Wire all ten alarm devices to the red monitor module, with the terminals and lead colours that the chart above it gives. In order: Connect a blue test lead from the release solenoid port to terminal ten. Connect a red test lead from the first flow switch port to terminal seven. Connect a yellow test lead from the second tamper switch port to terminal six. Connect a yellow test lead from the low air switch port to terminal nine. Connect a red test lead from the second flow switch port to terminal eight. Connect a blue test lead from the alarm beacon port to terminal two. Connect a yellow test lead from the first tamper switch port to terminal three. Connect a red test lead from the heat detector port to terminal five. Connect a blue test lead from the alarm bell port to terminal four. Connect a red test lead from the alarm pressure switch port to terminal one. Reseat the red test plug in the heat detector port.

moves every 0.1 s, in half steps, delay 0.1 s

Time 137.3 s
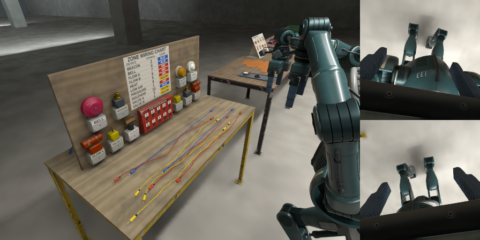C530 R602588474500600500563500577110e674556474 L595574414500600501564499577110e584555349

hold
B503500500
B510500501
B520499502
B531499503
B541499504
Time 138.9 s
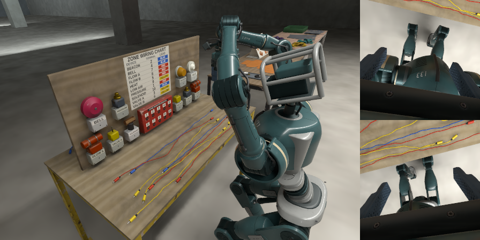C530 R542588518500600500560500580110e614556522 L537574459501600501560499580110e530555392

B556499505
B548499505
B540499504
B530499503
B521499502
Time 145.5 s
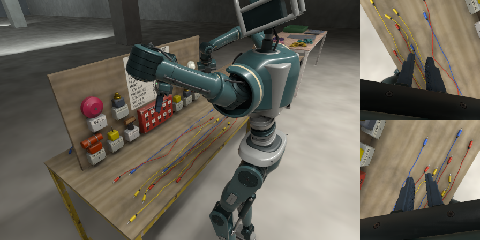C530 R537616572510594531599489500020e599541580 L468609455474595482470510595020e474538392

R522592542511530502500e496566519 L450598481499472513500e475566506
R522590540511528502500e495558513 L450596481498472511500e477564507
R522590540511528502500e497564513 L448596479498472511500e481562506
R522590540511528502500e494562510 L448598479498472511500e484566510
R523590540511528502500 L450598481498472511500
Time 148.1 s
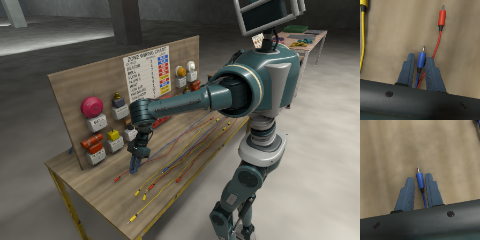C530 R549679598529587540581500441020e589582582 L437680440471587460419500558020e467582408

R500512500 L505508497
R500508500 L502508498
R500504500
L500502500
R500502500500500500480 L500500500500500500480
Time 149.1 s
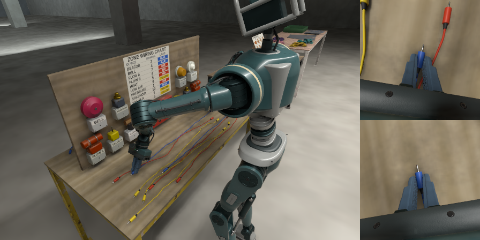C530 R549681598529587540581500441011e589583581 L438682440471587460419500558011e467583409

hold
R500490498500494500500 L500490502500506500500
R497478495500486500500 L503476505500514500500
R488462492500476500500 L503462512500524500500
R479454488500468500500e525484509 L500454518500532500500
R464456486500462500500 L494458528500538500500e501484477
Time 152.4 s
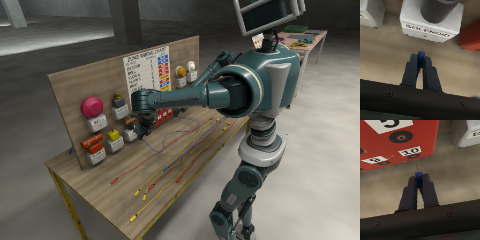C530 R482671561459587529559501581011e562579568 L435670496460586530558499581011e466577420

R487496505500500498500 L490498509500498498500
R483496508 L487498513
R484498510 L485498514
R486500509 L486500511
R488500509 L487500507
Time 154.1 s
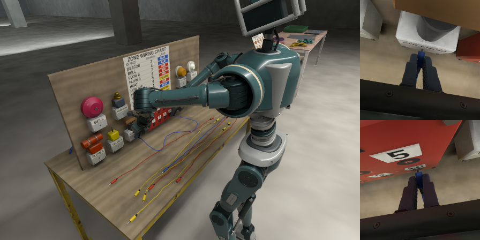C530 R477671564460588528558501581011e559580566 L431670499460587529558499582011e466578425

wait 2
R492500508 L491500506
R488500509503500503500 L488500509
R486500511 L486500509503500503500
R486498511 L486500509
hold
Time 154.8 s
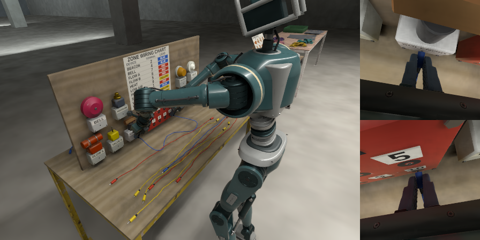C530 R477671565460587528558500581011e559581565 L430670500460587529558499582011e466578425

hold
R490498509
hold
hold
hold
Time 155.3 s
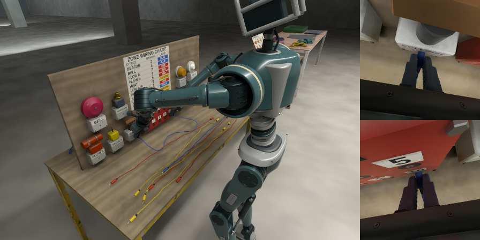C530 R476671565460587528558500581011e558581565 L430670500460587529558499582011e466578425

hold
hold
hold
R486498511503500503500 L486498509
R481498515503500505500 L480498513503500503500
R481498515 L478498513
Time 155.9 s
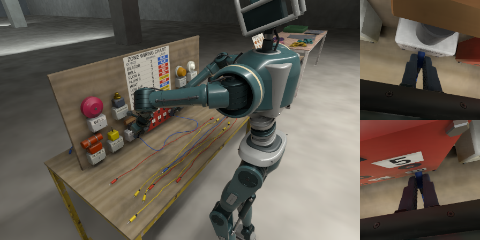C530 R476671565460587529559500581011e558581565 L429670500460587529558499582011e466578426

L480498513503500505500
R481498515 L480498513
hold
hold
hold
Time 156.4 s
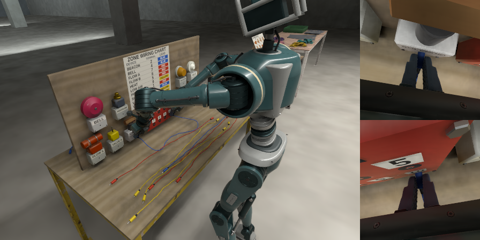C530 R476671565460587528559500581011e558581565 L429670500460587529558500582011e466579426

hold
hold
hold
hold
R493498506501500504500 L491498506502500502500
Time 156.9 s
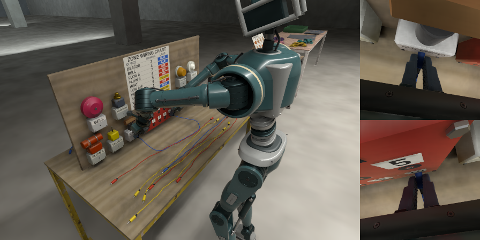C530 R476671565460587528559500581011e558581565 L429670500460587529558500582011e466579426

R502498500500500502500 L500498500500500500500
R503498497500500500500 L502498498
L502498498
hold
hold
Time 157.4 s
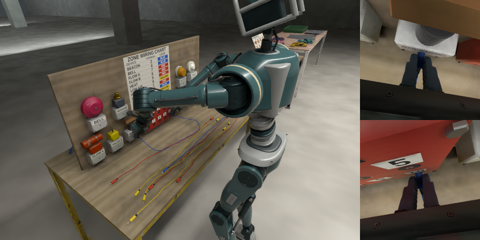C530 R476671565460587528558501581011e559581566 L429670500460587529558500582011e466578425

R504498499500500500513 L502498498500500500513
hold
hold
hold
hold
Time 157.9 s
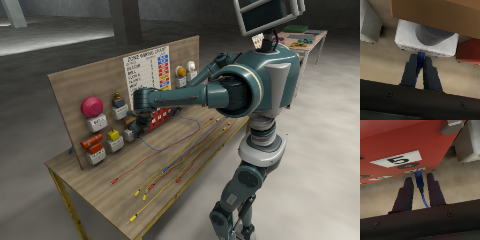C530 R477671565460587528558501581024e559580566 L430670500460587529558499581021e466578425

hold
hold
hold
R502494498500504500500 L502494500500496500500
R505486497500510500496 L505486495500492500496
R517476494500518500500 L511478483500484500500
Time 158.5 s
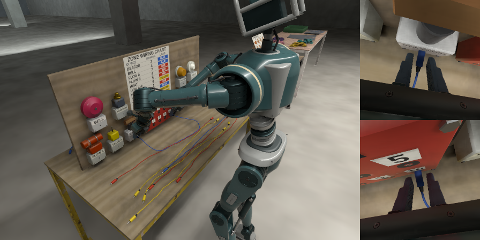C530 R477669564461587529561501579024e559580566 L430669499459587528556500583024e466577424

R531474491500528500500 L516474470500474500500
R545476490500534500500 L522476454500468500500
R555480489500538500500 L525480441500464500500
R561484490500540500500e513482511 L528484432500460500500
R563484488500540500500 L527484430500460500500
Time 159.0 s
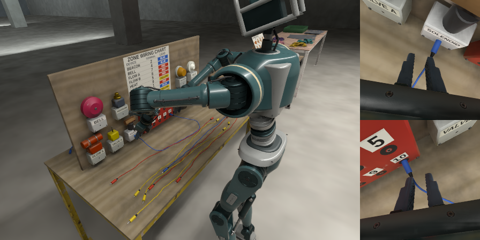C530 R489664562471587540582501558020e562575569 L436663487453587515530499595020e465574416

R565484489502540500500 L529486428498460500500
R565486487500540500500 L527488430498460500500
R563486490500540500500 L517492432500460500500
R564490494500540498500 L507496431500460500500
R561500498500538498500 L488504431500460500500
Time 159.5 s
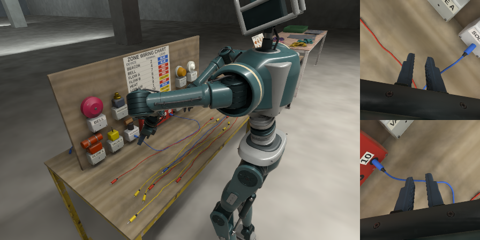C530 R506660559487587548597501525020e565573572 L441660469451587497494500600020e466573406

R563508506500540500500 L474510432500460500500
R562514510500540500500 L464516434498460500500
R560516513502540500500 L461516435498460500500
R561518515502538498500 L461516435500460500500e503504485
R563520514500538498500 L461516435500462500500e503502485
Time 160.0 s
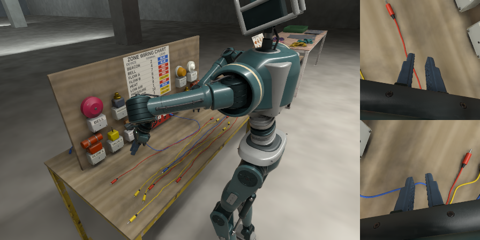C530 R522663562505587550600500490020e571577575 L432664451455587480459500591020e467575400

R563518514500540500500 L462514435500462500500e502504489
R561518515500540500500e525506513 L463514437500460500500
R560522513500538500500 L463518437500460500500
R558522513500538500500 L465522436500462500500
R558526511500538500500 L466526440500462500500
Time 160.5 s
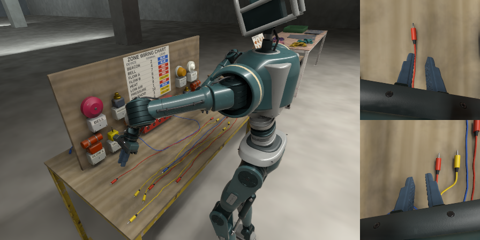C530 R538669566521587544590500456020e578580578 L423669434465587465430500571020e468577398

R550524511500534500500 L470526447500464500500
R539520510500526500500 L477522460498472500500
R524512505500518500500 L484514475498484502500
R513506501 L493506487500492502500
R504502501 L497502497
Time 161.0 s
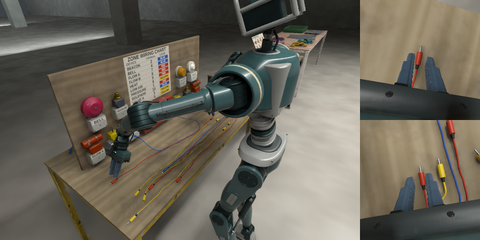C530 R547673568530587539579500438020e583583580 L417673425473587458416500554020e468580399

hold
hold
R498508500 L500508500
R498518500 L500518500500502500500
R500526500 L500526500
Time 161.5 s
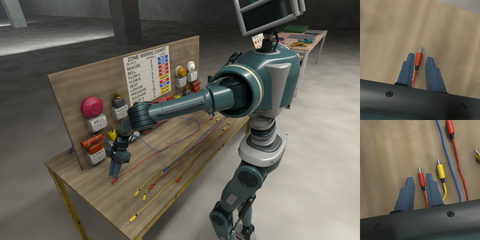C530 R546675568530587539579501438020e583584579 L417675425472587459416500555020e468581400

R500528500500502500500 L500528500
R500526500 L500526500
R500520500 L500522502
R500516500 L498516500
R500512500 L498512500
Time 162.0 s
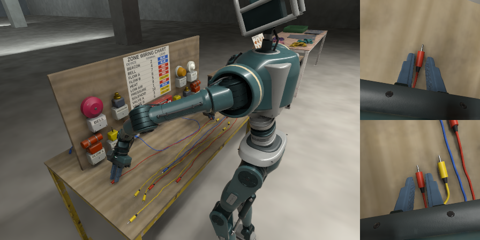C530 R546681568531587539578500437020e581587578 L417681425472587458416500555020e468585403

hold
hold
R500500500500500500480 L500500500500500500480
hold
hold
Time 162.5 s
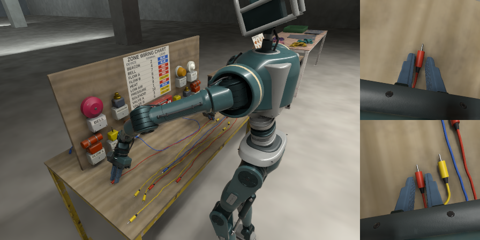C530 R546681568530587539578500438012e581588578 L417682425472587458416500555012e468585403

hold
hold
hold
R498490498500494500500 L502490502500506500500
R495478495500486502500 L503478503498514498500
R486462493499476506500 L499462506496524499500
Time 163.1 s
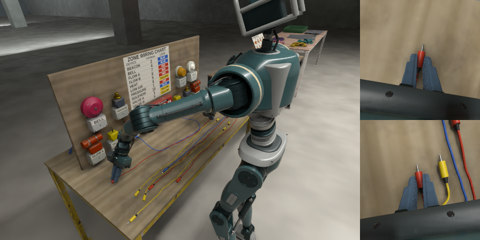C530 R546679567528587540581501441011e582587578 L417680425471587459419500559011e468584401

R477454491500470508500 L498456509494530499500
R461456490497466507500 L492460512492534500500
R446462488497464507500 L489468513491536498500
R429466485498462509500 L483474516493536497500
R422468483500462508500 L481476517493536497500
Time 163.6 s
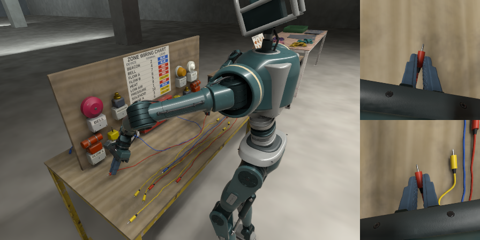C530 R535669565509589545595507468011e580580579 L415671429460585465440505580011e468578397

R417470480500464508500 L480476519494536499500
R413472479500464508500 L481478523494536499500
R407478472498464509500 L481484523494536499500
R405482469498464509500 L481488523494536499500
R405490462498464509500 L482492521494536499500
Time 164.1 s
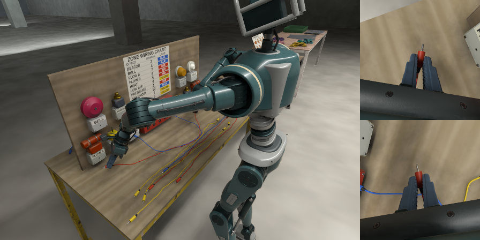C530 R512662558488589544599514501011e571576575 L410666434451583474469511595011e468575396

R407492460498464511500e454494471 L484494520493536497500
R407496454498462511500 L486498520493538497500
R409498451500462508500 L486498520494538499500
R412500446498464509500 L488500519494536499500e501504496
R413500444498464509500 L490500519494536499500e501504496
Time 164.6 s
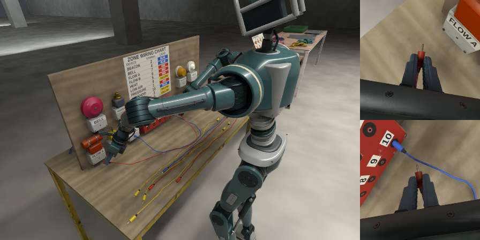C530 R488661546468588535592521532011e559577566 L406665439445582487502517598011e468574395

R420504445498464509500 L491502516494536499500e502502491
R426508445500462508500 L493504514494536499500
R433512450498462509500 L493508514491536498500
R438516455498464509500 L491510514491536498500
R446526461498464509500 L491514514494536499500
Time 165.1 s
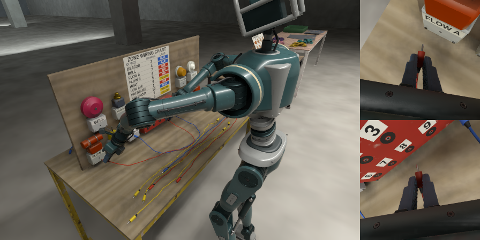C530 R469663532452585520575528560011e551581558 L404666443444583499534524591011e468574394

R452532468498464511500 L491518512494536499500e503518495
R461530482500468508500 L489518513496532499500
R470526493499474506500 L486516511496526499500
R480518501499484504500 L486508511498516498500
R489510505 L490506509
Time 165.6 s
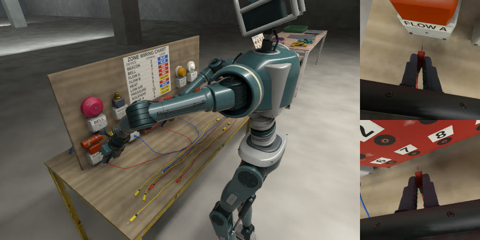C530 R459670527443582506556533576011e549586553 L401670446446583510556527579011e468577395

R495502503
hold
R500500500
hold
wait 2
R495500505500498498500 L495498505
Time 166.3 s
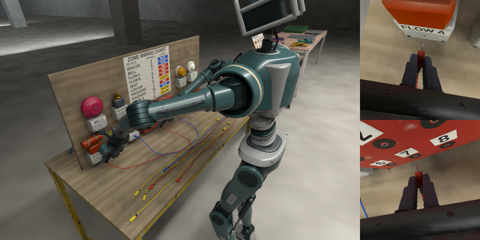C530 R459671528443582506555533577011e549587552 L400670447446583510556527579011e468577396

R490500509497498497500 L488498509
R484498512 L485498514
R484498512 L484500512
R486500511 L486500509
R488500509 L488500509
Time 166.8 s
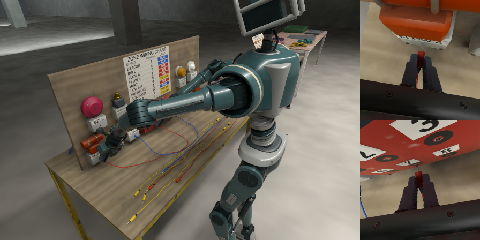C530 R455671530444583504555533577011e547587550 L397670449446584510556527579011e467578400

L492498508500502500500
hold
R497500503
hold
R497500503
R490500509 L490500509
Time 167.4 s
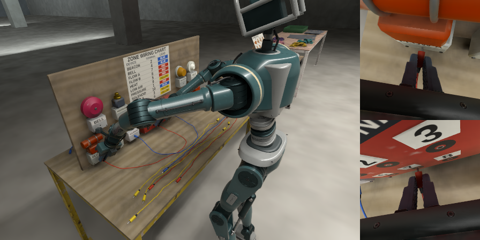C530 R455671531444583504555533577011e547587550 L396670450446584510556527578011e467578401

R482500512502500502500 L483500514503502503500
R477500518503502503500 L477500518503502505500
R474500520503502505500 L474500520
L477500518
R481500515
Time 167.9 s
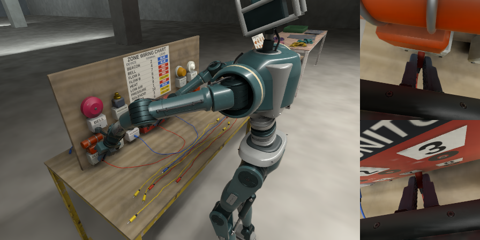C530 R453671532444583505555533577011e546589548 L394670451446583510556527578011e467580404

hold
hold
R491500506500502502500 L494498508503502503500
R502500500500500500500 L502498502502500502500
R504500499 L504498499
L502498500500500500500
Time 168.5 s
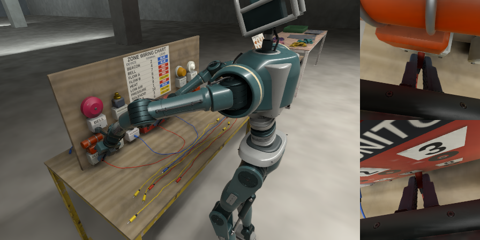C530 R453671532444583505555533577011e546588549 L394670451446583510556527578011e467579403

L502498502
hold
R502500500500500500513 L502498502500500500513
hold
hold
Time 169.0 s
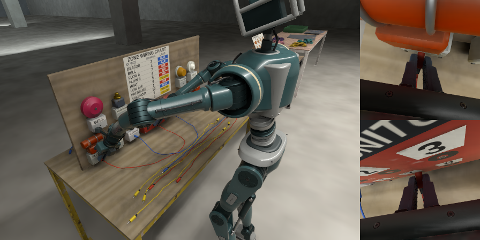C530 R453671532444583505555533577019e547588549 L394670451446583510556527578020e467579403

hold
hold
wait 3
R502494500500502500500 L502494500502496500500
R508490500500506498496 L508488498502490502496
R522482499501512496500 L517480494502480502500
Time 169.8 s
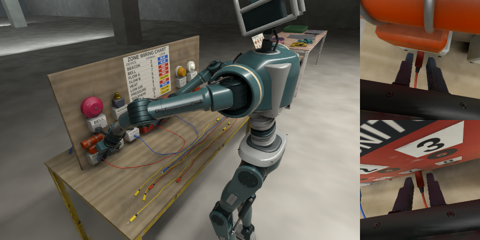C530 R454670532444583505556533576024e547587550 L395669451445583509554527580024e467578402

R537476500501516496500 L526476488504472501500
R557474499503524493500 L532476480507466503500
R574476500503530493500 L538480471507462503500
R585476495503532493500e517466531 L543486465506462501500
R589478496502534491500 L543488465506462501500
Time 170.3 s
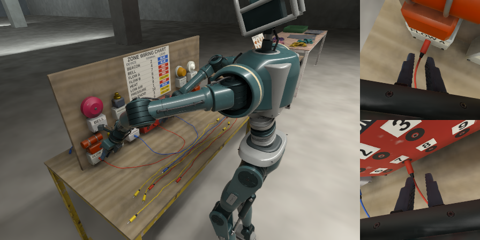C530 R467664532450585517571529564020e551579558 L403664446443582497530523593020e468575395

R594480497502534491500 L543488465507460503500
R593482501502536491500 L543486465507460503500
R591490512502536491500 L545488463507460503500
R587498523502534489500 L545490463506462501500
R588508533502534489500 L543498463506462501500
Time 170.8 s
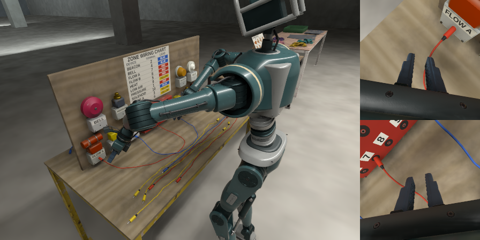C530 R491660533464588532589522540020e556575564 L414661437445582483495518598020e470574388

R587512538502536491500 L543504463506460501500e505498487
R586514542502536491500 L542510462507460503500e504502491
R584512542502534491500 L541514462507462503500
R585512540504534491500 L541516462506462501500
R587514540504534489500 L542518462506460501500
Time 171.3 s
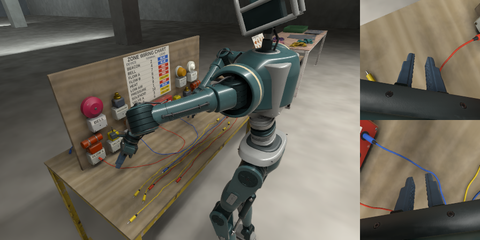C530 R513662543482589542598514511020e565576571 L425663427452583470461511592020e472575384

R585512540502534489500 L541516464507460503500
R585512540502534491500 L541516464507462503500
R585512540502536491500e540502522 L541516464506462501500
R585512538502534491500 L542518462506460501500
R582514537502534491500 L541520464507460503500
